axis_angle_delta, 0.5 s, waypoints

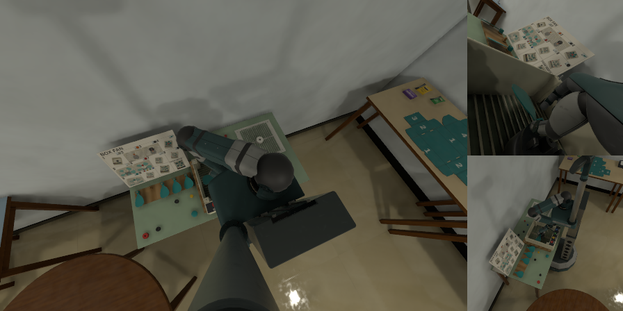R 255 178 824, 24 20 -95, 74 60 31, 15, tips 15 26 125, 15 68 126, 6 44 74. Base. Camera -8 152 1791, 34 -13 -93, -37 -93 0

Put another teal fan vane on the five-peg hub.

position: 0.1 0.2 2.4; rotation: -0.61 0.79 0.00 6.6; gripper: 1.4; thumb: 0.0 0.0 0.0; index: 0.0 -0.1 0.0; middle: 0.0 -0.1 0.0
base: 0.0 0.0 0.0
